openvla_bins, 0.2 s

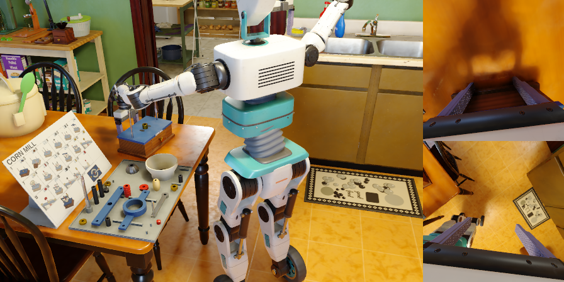R 324 -517 1960, 3 87 49, 86 -27 43, 128. L -402 -15 2006, 7 88 47, 45 -45 77, 110. Base. Camera 1732, -3 -87 -49

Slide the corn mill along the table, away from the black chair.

128 128 128 128 128 128 255 131 129 126 128 128 128 220 128 128 128
